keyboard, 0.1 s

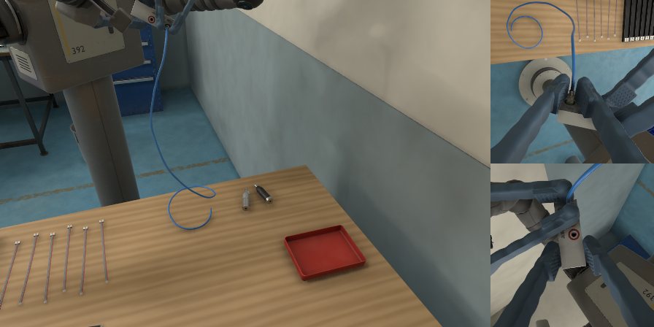R -198 133 677, 30 40 87, -43 87 -25, 27. L -147 157 667, -33 91 -24, -93 -36 -10, 8. Camera 1397, 1 59 81, 100 -1 0

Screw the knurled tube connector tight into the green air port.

R> a1 f2 s1 q1 l2 x27 L> k1 j3
